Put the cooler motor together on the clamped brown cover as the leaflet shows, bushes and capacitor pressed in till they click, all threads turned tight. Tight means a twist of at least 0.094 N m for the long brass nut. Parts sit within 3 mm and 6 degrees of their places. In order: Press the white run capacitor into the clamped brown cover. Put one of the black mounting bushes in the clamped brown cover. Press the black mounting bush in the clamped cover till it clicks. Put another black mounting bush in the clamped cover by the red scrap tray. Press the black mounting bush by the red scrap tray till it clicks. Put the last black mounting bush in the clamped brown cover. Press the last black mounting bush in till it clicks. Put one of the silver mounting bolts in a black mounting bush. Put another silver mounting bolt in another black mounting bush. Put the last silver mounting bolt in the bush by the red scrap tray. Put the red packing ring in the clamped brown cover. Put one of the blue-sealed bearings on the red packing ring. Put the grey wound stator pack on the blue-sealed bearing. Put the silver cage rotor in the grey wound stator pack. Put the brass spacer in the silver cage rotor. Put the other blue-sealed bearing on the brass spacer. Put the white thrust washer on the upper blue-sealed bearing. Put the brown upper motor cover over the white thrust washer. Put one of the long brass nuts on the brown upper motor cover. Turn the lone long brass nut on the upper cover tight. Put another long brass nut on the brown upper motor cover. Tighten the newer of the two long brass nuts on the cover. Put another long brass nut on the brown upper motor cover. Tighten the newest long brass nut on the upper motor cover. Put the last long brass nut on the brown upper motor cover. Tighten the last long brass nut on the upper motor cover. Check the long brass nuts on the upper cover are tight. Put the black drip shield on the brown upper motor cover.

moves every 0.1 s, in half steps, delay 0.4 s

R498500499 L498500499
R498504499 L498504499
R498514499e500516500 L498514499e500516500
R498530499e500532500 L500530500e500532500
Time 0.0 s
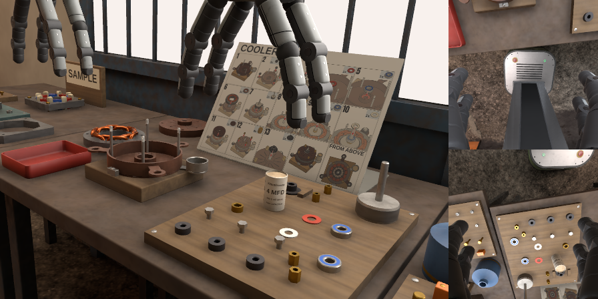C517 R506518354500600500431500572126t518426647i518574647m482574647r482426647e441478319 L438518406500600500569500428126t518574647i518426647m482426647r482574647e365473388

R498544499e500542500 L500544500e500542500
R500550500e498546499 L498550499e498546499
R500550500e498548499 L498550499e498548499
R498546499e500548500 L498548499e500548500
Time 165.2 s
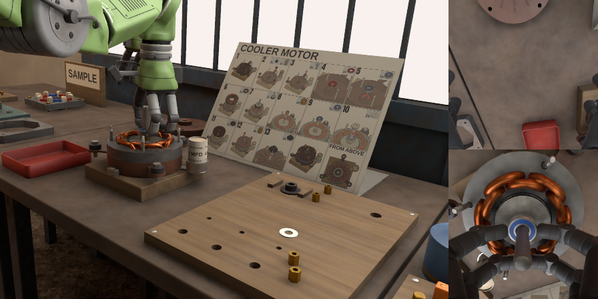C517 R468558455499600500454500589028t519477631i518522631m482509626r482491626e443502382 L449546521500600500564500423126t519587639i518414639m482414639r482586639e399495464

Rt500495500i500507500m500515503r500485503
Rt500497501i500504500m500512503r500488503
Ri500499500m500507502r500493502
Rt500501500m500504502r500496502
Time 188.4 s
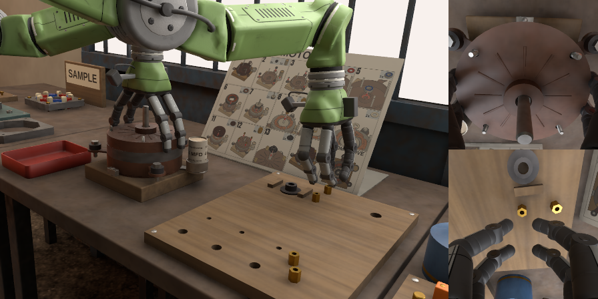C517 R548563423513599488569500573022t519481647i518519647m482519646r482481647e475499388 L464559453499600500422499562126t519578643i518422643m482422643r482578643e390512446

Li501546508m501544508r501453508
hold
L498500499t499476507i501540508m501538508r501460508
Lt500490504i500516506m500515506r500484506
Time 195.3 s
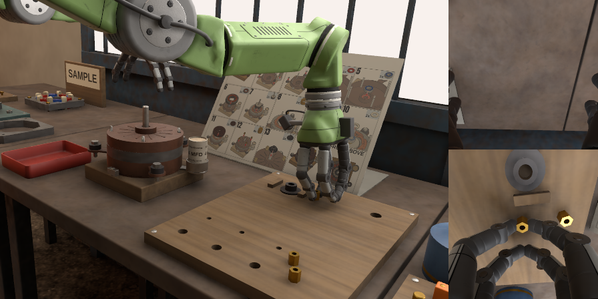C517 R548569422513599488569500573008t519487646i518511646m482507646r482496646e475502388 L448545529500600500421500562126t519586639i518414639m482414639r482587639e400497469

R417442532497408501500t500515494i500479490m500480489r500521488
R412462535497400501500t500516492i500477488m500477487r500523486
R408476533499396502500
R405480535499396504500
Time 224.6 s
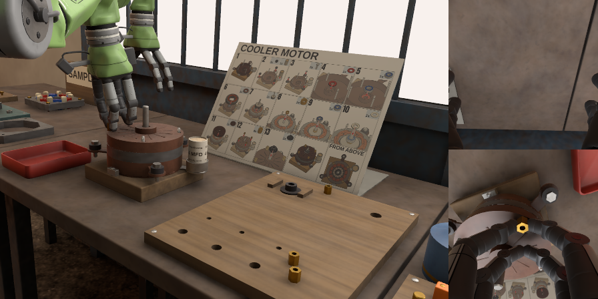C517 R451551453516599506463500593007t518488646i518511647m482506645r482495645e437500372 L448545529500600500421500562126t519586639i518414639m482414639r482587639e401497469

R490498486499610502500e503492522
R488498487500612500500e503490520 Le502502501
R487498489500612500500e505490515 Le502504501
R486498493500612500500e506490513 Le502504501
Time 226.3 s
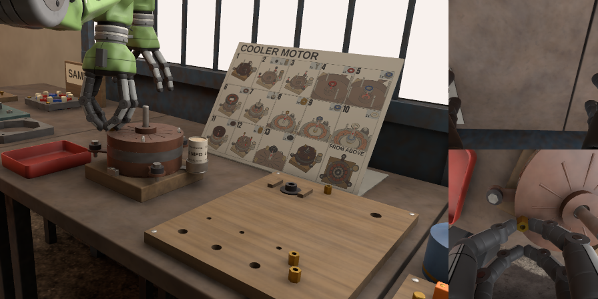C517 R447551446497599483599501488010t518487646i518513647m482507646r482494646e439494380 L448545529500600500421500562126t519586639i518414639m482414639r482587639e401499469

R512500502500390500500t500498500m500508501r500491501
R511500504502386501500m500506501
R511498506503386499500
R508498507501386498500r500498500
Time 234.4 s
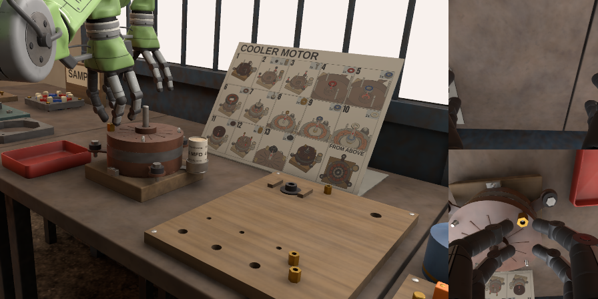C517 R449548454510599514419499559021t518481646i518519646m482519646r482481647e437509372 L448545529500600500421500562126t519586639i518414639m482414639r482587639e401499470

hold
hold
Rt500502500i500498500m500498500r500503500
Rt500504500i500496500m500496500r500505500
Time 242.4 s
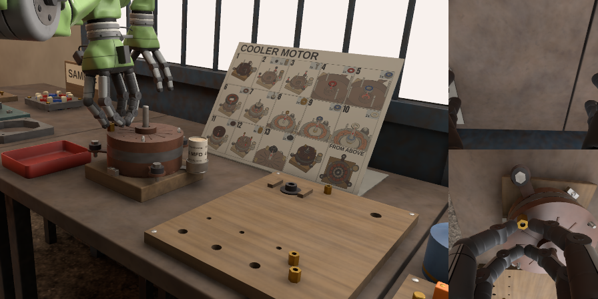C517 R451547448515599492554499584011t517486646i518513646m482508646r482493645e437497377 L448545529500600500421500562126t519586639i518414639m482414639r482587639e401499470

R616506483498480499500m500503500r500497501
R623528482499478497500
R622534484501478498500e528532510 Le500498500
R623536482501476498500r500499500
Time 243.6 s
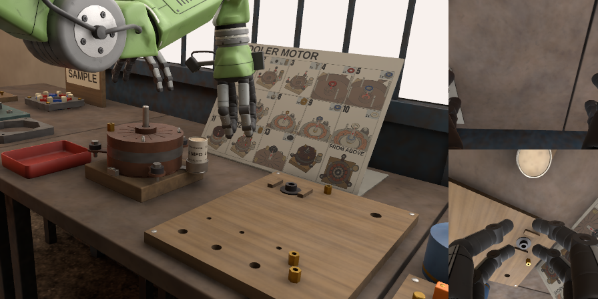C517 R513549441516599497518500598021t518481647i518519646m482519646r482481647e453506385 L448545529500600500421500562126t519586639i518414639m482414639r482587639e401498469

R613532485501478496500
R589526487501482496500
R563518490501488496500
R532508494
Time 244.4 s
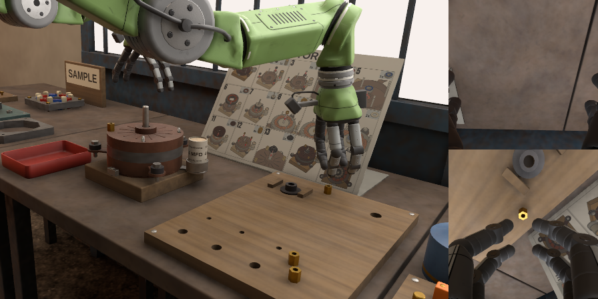C517 R557562435517599502490499599021t518481647i518519646m482519646r482481647e481502392 L448545529500600500421500562126t519586639i518414639m482414639r482587639e401498469

hold
hold
hold
R498498499
hold
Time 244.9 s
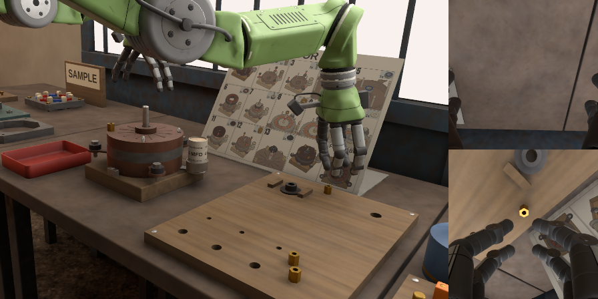C517 R557562435517598503489499599021t518481647i518519646m482519646r482481647e481503392 L448545529500600500421500562126t519586639i518414639m482414639r482587639e401498469

R498500499
R498500499
hold
R498508499498500499500
R498528499
R500540500
R500538500500500500500
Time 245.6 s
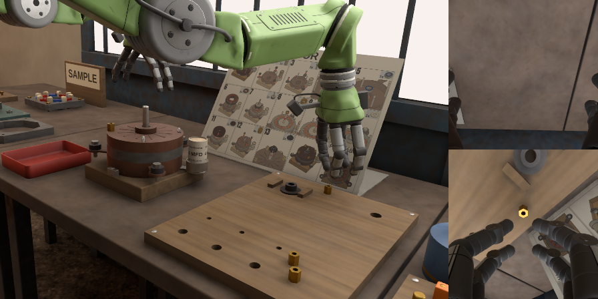C517 R557563435517598503489499599021t518481647i518519646m482519646r482481647e481503392 L448545529500600500421500562126t519586639i518414639m482414639r482587639e401498469

R500526500
R496514499
hold
hold
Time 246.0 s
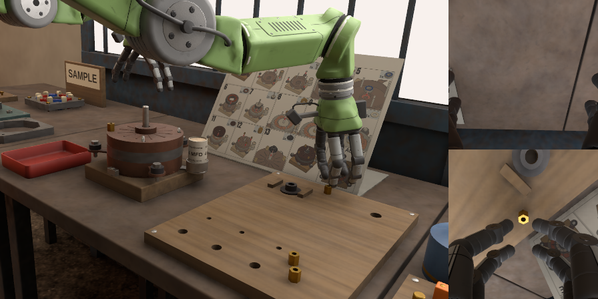C517 R557569436517598502489500599021t518481647i518519646m482519646r482481647e481503393 L448545529500600500421500562126t519586639i518414639m482414639r482587639e401498469

hold
hold
R501498498t500504500i500498500m500498500r500503500
R501500496t500506500i500496500m500496500r500505500
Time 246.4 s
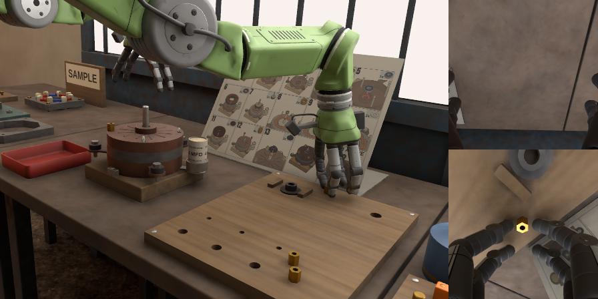C517 R557572436517598502489500599021t518481647i518519646m482519646r482481647e481504393 L448545529500600500421500562126t519586639i518414639m482414639r482587639e401498469

Rt500506500m500496500r500505500
Rt500506500i500496500m500496500r500505500
Rt500506500i500496500m500496500r500505500
R500498500t500501499i500501500m500496500r500505500
Rt500500499m500495500r500505500
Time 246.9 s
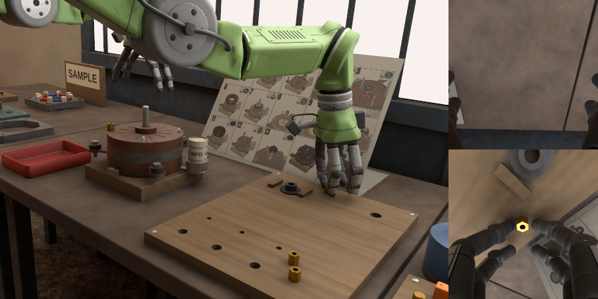C517 R557572436517598502489500599014t518486647i518516646m482517646r482484647e481504392 L448545529500600500421500562126t519586639i518414639m482414639r482587639e401498469

Rm500495500r500505500
Rm500495500r500505500
Rm500495500r500504500
Rt500503499i500496499m500497499r500504498
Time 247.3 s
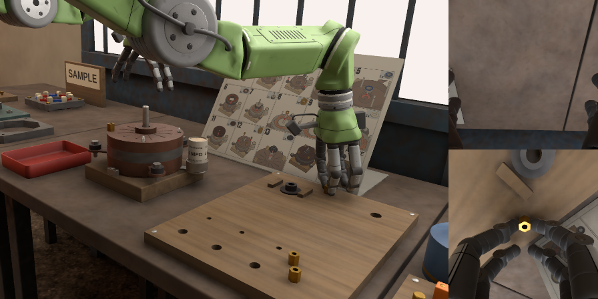C517 R557572436517598502489500599011t518489647i518516647m482512646r482490647e482503393 L448545529500600500421500562126t519586639i518414639m482414639r482587639e401498469

Rt500510496i500486495m500488494r500513493
Rt500516493i500478490m500479488r500522487
R498486499t500517492i500476489m500477487r500524486
R494474500500496500500
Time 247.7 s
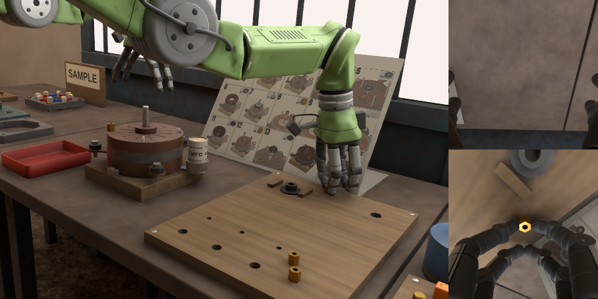C517 R557572436517598502489500599012t518488647i518516647m482508647r482494647e482504393 L448545529500600500421500562126t519586639i518414639m482414639r482587639e401498469

R474460508500476500500
R447452518500452500500
R421454527500428500500
R404460532499412502500
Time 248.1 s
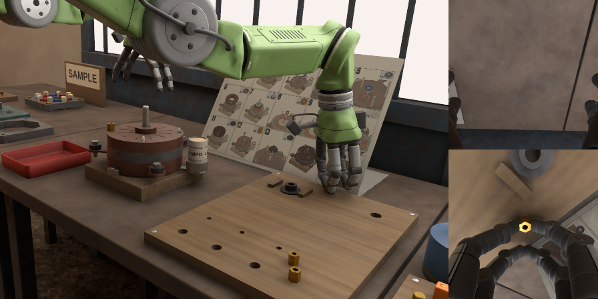C517 R557571436517598502489500599007t518491646i518514646m482506646r482496646e482503393 L448545529500600500421500562126t519586639i518414639m482414639r482587639e401498469

R394466535499404502500
R393468534499402502500
R389470531499402502500
R389470531499402502500
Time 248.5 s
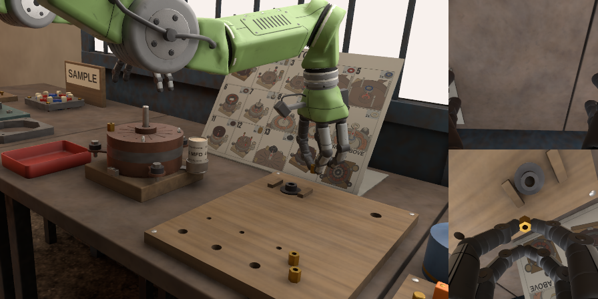C517 R547562440517598507458500591007t518491646i518514646m482506646r482496646e474506390 L448545529500600500421500562126t519586639i518414639m482414639r482587639e401498469

R388470529499402504500
R387470526499402504500
R390470523499402504500
R391470521499402502500
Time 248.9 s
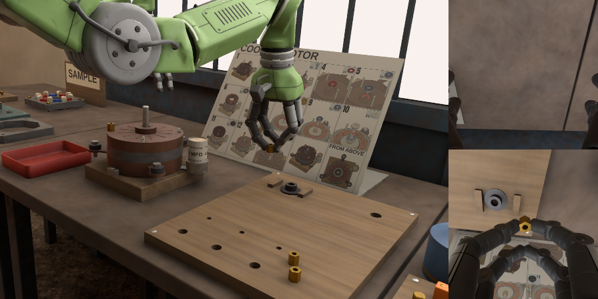C517 R524555447509598516409501541007t518491646i518514646m482506646r482496646e463510387 L448545529500600500421500562126t519586639i518414639m482414639r482587639e401498469

R392472519499404502500
R397472517499406504500
R418476511499424504500
R440482509499446502500e487472506 Le502502501
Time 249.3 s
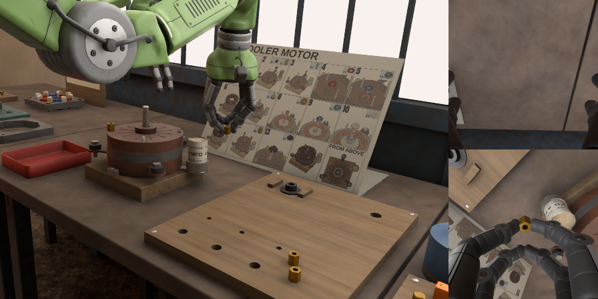C517 R498547454495599516407501462007t518491646i518514646m482506646r482496646e454509386 L448545529500600500421500562126t519586639i518414639m482414639r482587639e401498469

R467492503499470502500e495478502
Re501492503
hold
hold
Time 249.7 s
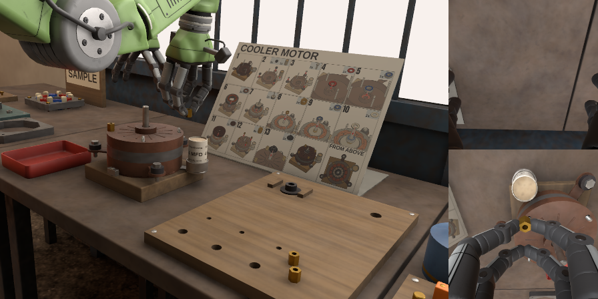C517 R478542457487599509445501416007t518491646i518514646m482506646r482496646e450505388 L448545529500600500421500562126t519586639i518414639m482414639r482587639e401498469

hold
hold
R499498497
hold
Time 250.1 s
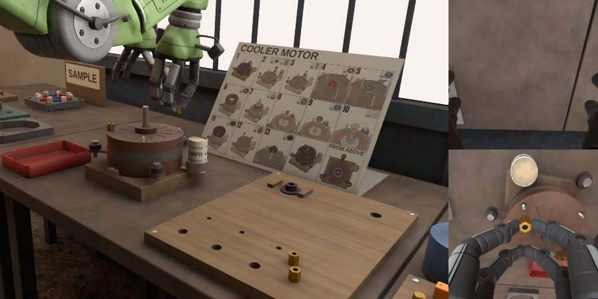C517 R476542457485599508453500412007t518491646i518514646m482506646r482496646e450504388 L448545529500600500421500562126t519586639i518414639m482414639r482587639e401499469

R499498497
hold
R499498497
hold
R498502493502478501500
R498510489502440501500
R499514485500412500500
R499516485500402500500
R501518485500414500500
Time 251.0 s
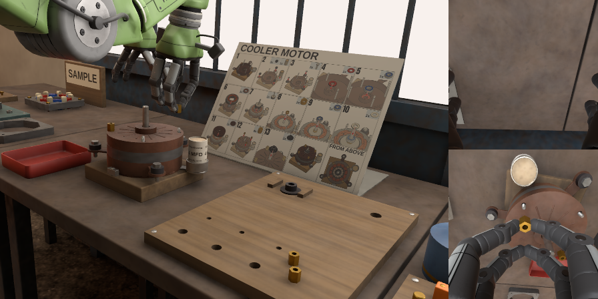C517 R475541457485599508453500412007t518491646i518514646m482506646r482496646e450504388 L448545529500600500421500562126t519586639i518414639m482414639r482587639e401498469

R501522490500434500500
R501518492500460500500
R500508494502482501500
hold
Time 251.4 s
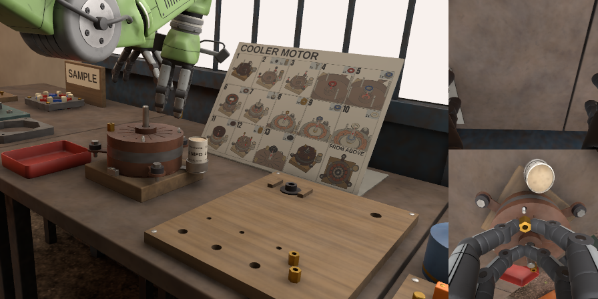C517 R475544455483598499508500400007t518491646i518514646m482506646r482496646e451504390 L448545529500600500421500562126t519586639i518414639m482414639r482587639e401499469

R499500497
hold
hold
R499500497
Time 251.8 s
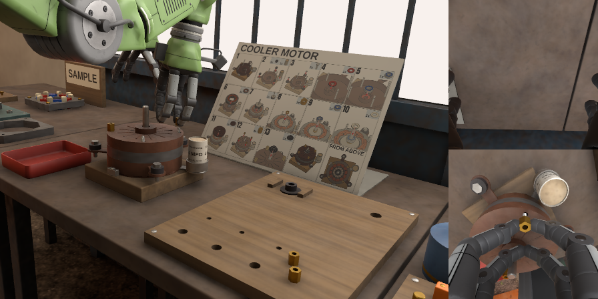C517 R476548453483598493541501409007t518491646i518514646m482506646r482496646e451505391 L448545529500600500421500562126t519586639i518414639m482414639r482587639e401498469

R499504497499502497500
R499508497
R498508499
R499508497
R501506498
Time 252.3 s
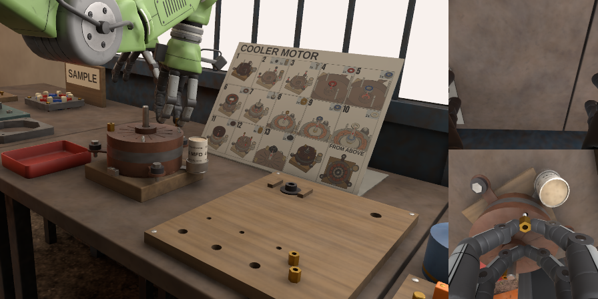C517 R476549453484598493540500408007t518491646i518514646m482506646r482496646e451505391 L448545529500600500421500562126t519586639i518414639m482414639r482587639e401498469

R501506498
hold
hold
hold
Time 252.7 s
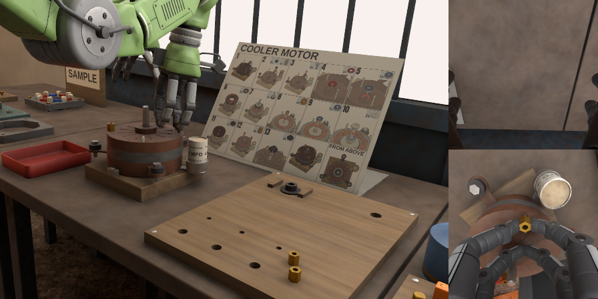C517 R476551453484599493540500408007t518491646i518514646m482506646r482496646e451507391 L448545529500600500421500562126t519586639i518414639m482414639r482587639e401498469

R499500502499546502500
R500498506499594502500t500514493i500479491m500479489r500521489
R502500507500614500500m500480489r500520489
R504500508500616500500i500480491
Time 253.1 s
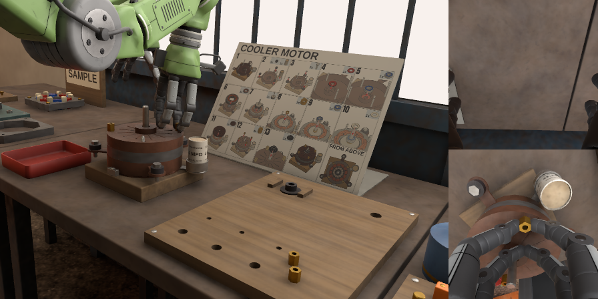C517 R476551453485599493540500408007t518491646i518514646m482506646r482496646e451507391 L448545529500600500421500562126t519586639i518414639m482414639r482587639e401498469

R506500508500616500500t501514493i500482492m500481490r500519489
R506500506500616500500
R509500503500616500500
R510500501500616500500
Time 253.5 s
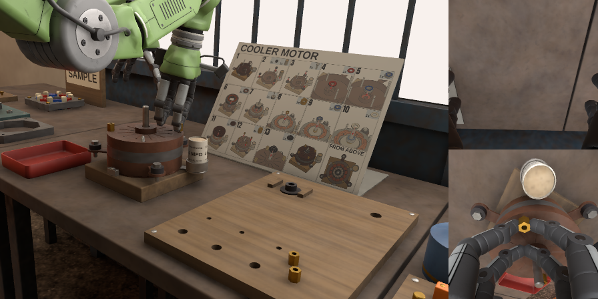C517 R476551456483598504476500403007t518490646i518513646m482506646r482496646e450507388 L448545529500600500421500562126t519586639i518414639m482414639r482587639e401498469

R511500500500616500500
R512500496500618500500i500484493m500482490r500519490
R511500493500616500500
R510500491500616500500
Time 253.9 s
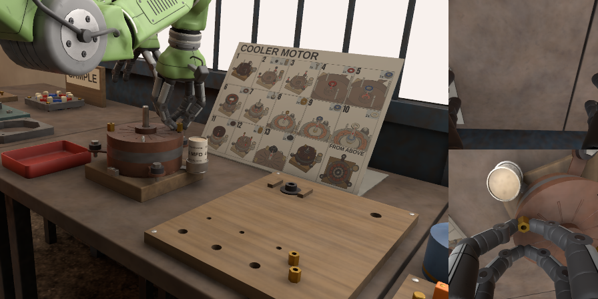C517 R479551459493598516406500465007t518489646i518513646m482506646r482496646e447507382 L448545529500600500421500562126t519586639i518414639m482414639r482587639e401498469

R508500488500616500500
R505500487500616500500
R503500486500618500500
R501500485499616502500
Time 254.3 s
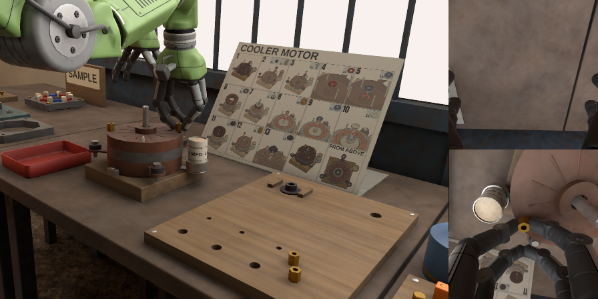C517 R482551458506598516408500538007t518489646i518513646m482506646r482496646e445506380 L448545529500600500421500562126t519586639i518414639m482414639r482587639e401498469

R497500484499616502500
R495500485500616500500
R492500487500616500500
R489500488500616500500
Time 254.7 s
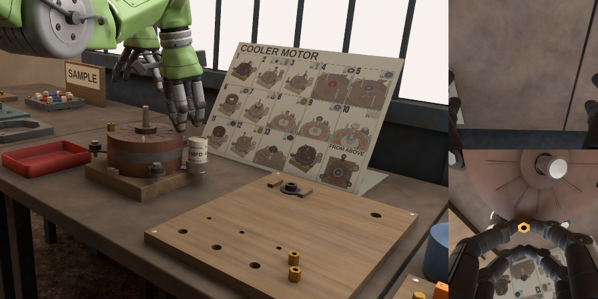C517 R484551455516599504479500598007t518490646i518513646m482506646r482496646e444501382 L448545529500600500421500562126t519586639i518414639m482414639r482587639e401498469

R487500489500616500500
R486498491500618500500e514480522
R485500495500618500500e514488520
R486500497500616500500e514490515
